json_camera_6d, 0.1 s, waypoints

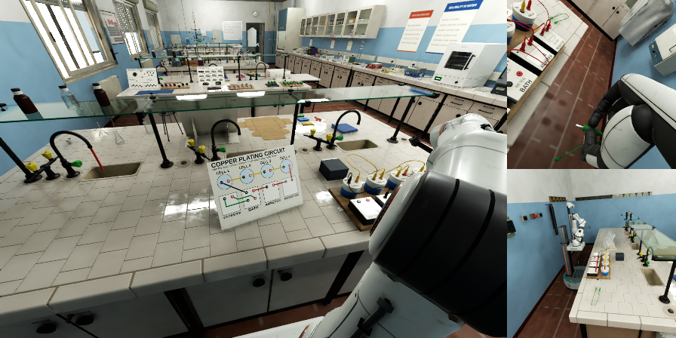R 584 140 577, -4 86 50, 100 0 8, 0, tips 25 53 155, 26 78 157, 9 64 89, -14 61 80, -31 59 72. Base. Camera 1599, 0 -81 -58
{"arm": {"position": [0.584, 0.140, 0.577], "rotation": [-0.074, -0.504, 0.861, 0.997, -0.004, 0.083], "gripper": 0.000, "thumb": [0.025, 0.053, 0.155], "index": [0.026, 0.078, 0.157], "middle": [0.009, 0.064, 0.089], "ring": [-0.014, 0.061, 0.080], "little": [-0.031, 0.059, 0.072]}, "base": [0.000, 0.000, 0.000]}

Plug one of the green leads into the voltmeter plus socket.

{"arm": {"position": [0.578, 0.148, 0.619], "rotation": [0.326, -0.608, 0.724, 0.907, 0.417, -0.058], "gripper": 0.000, "thumb": [0.025, 0.061, 0.150], "index": [0.027, 0.070, 0.153], "middle": [0.009, 0.064, 0.090], "ring": [-0.015, 0.061, 0.079], "little": [-0.031, 0.059, 0.072]}, "base": [0.000, 0.000, 0.000]}
